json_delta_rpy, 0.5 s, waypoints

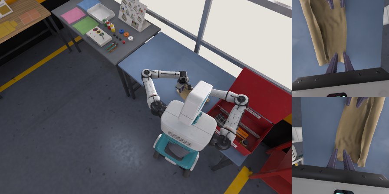R 384 41 46, 5 -1 -100, 97 -22 5, 22. L 440 212 48, 5 -1 -100, -97 23 -5, 22. Base. Camera -399 -61 1489, 37 32 -87, 54 -84 -8

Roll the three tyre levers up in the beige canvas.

{"right": {"position": {"x": -10.3, "y": 3.3, "z": 2.1}, "rotation": {"roll": 0.7, "pitch": 2.7, "yaw": 0.1}}, "left": {"position": {"x": -8.1, "y": 3.5, "z": 1.7}, "rotation": {"roll": 1.0, "pitch": 3.2, "yaw": 0.0}}}
